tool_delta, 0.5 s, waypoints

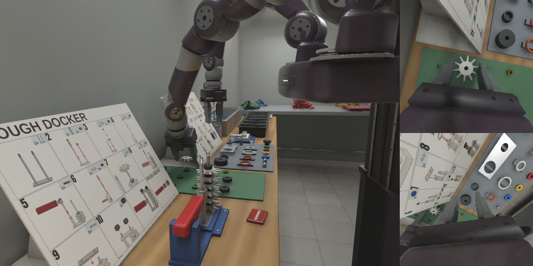R 52 159 1075, 0 100 1, 89 0 46, 41. L -54 266 916, 13 84 52, 97 1 -25, 54. Base. Camera 326, 0 19 98, 100 2 0

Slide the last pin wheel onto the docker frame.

R500500500500499499500 L478535403507500488489 B500500500
